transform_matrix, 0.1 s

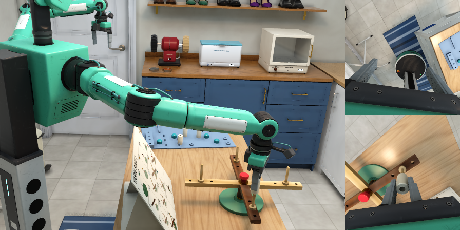R 171 -890 184, 0 0 -100, -98 -22 0, 25. L 568 251 431, 0 0 -100, 0 -100 0, 110. Base. Camera -814 -1265 818, 75 55 -37, 60 -80 4
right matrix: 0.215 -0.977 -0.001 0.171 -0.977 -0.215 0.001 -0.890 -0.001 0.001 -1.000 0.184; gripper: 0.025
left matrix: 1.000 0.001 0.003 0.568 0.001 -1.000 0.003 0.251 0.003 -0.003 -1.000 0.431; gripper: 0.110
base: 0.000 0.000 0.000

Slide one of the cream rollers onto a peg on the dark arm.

right matrix: 0.215 -0.977 0.000 0.170 -0.977 -0.215 0.000 -0.890 0.000 0.000 -1.000 0.182; gripper: 0.001
